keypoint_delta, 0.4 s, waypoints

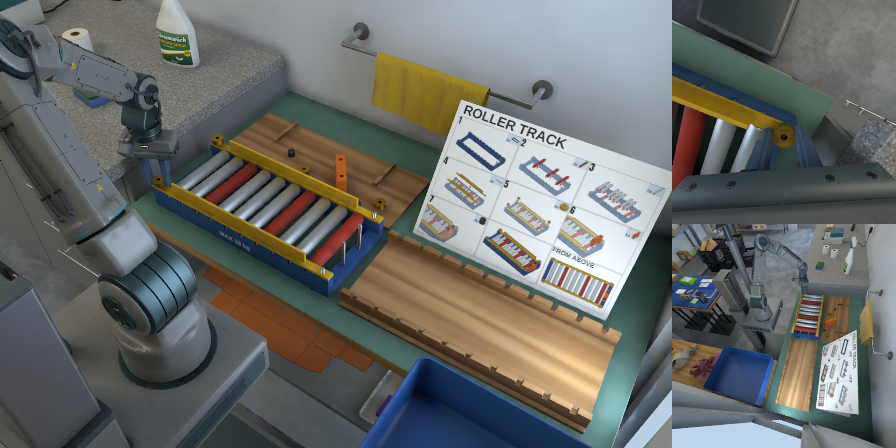R -381 832 979, 0 100 0, -100 0 9, 27. Base. Camera 912, 1 70 71, 100 -1 0

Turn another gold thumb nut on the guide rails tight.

R501500499512501490489501512 B500500500
